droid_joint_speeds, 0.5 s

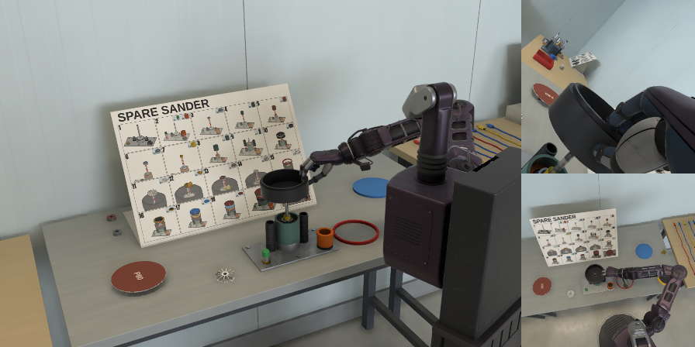R joints 116 63 -118 130 45 -17 54, 464 -68 214, 34 40 -85, 54 65 53, 4, tips 14 37 102, 18 54 104, 3 53 106, -9 34 55, -18 33 50. Torso joints 612. Base. Camera -564 1095 952, 66 -63 -42, -70 -71 -4

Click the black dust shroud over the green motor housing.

[-0.71, 0.14, 0.43, 0.02, -0.62, 0.04, 0.23, 1.00, 0.000, 0.000, 0.000, 0.000, 0.000, 0.000, 0.000, 0.000, 0.000, 0.000, 0.000, 0.000, 0.000, 0.000, 0.000, 0.000, 0.000, 0.000, 0.000]
